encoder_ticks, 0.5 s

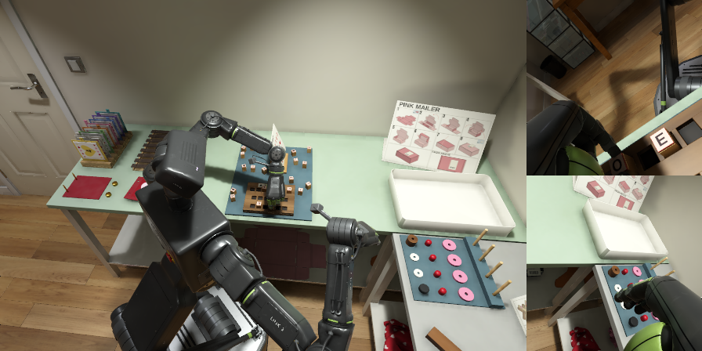R joints 32 84 9 125 87 -97 34, 360 -375 291, 0 0 -100, 100 0 0, 96, tips 15 -12 123, 21 106 124, 4 106 125, -13 107 122, -28 104 102. L joints 94 27 -110 90 132 -66 -87, 402 48 56, 1 1 -100, 70 72 2, 7, tips 15 -32 124, 15 -61 125, 7 -45 63, -10 -43 56, -22 -42 51. Torso joints 347. Base. Camera -138 -607 1107, 42 55 -72, 78 -62 -2
2406,3000,2156,3471,3039,946,2436,96,15,-12,123,21,106,124,4,106,125,-13,107,122,-28,104,102,3122,2356,802,3070,3550,1299,1061,7,15,-32,124,15,-61,125,7,-45,63,-10,-43,56,-22,-42,51,347,0,0,2048

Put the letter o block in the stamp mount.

2406,2999,2156,3470,3039,946,2435,96,15,-12,123,21,106,124,4,106,125,-13,107,122,-28,104,102,3109,2363,807,3066,3553,1300,1044,0,16,-44,120,17,-49,121,7,-45,63,-10,-43,56,-21,-41,52,347,0,0,2048
